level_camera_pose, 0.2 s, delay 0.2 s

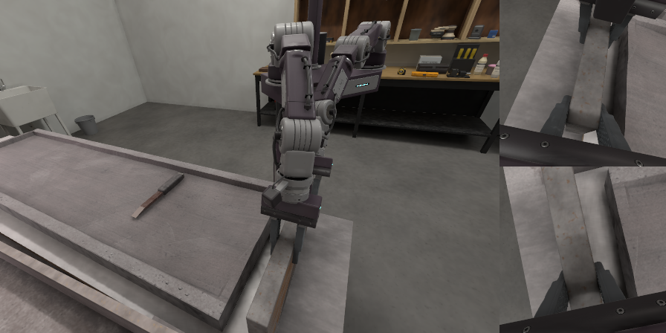R 50 437 304, -10 97 -22, -91 0 41, 38. L 109 435 435, -25 79 -56, -91 0 41, 38. Camera 540, -4 56 83, 100 7 0
R512609326490597478409500541038 L527609359475579444409500541038

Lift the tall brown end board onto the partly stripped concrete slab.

R515609325490597478409500541001 L530609358475579444409501541000
